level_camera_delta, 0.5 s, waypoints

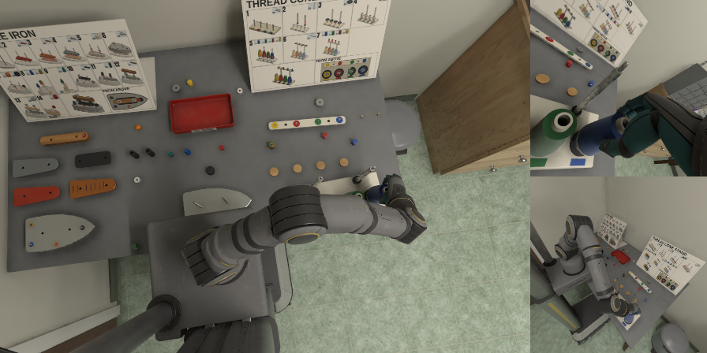R 333 961 151, 0 100 0, 32 0 95, 36, tips 14 14 104, 18 63 105, 3 62 106. Base. Camera 1095, 0 98 20, 100 0 0

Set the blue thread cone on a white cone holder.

R500534501500500500485t500509499i499494499m500496499
